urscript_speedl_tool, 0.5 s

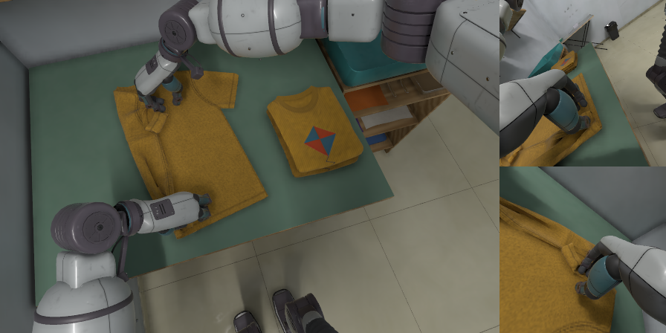R -215 692 474, 9 99 6, -96 10 -25, 22, tips 21 37 153, 30 79 154, 6 80 154. L -126 692 148, 9 99 12, -89 13 -44, 23, tips 21 -36 153, 30 -79 154, 6 -79 154. Base. Camera 721, 2 93 38, 100 -2 0

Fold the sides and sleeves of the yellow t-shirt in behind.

speedl(in_tool([0.002, -0.003, -0.009, -0.04, -0.06, 0.05]), a=5) # right
rq_move(191) # right
set_thumb([0.000, -0.010, 0.000]) # right
set_index([0.000, 0.011, 0.000]) # right
set_middle([0.000, 0.008, 0.000]) # right
speedl(in_tool([-0.001, -0.001, -0.022, -0.04, -0.03, -0.02]), a=5) # left
rq_move(191) # left
set_thumb([0.000, 0.011, 0.001]) # left
set_index([0.000, -0.010, 0.000]) # left
set_middle([0.000, -0.011, 0.000]) # left
set_base([0.000, 0.000, 0.000])
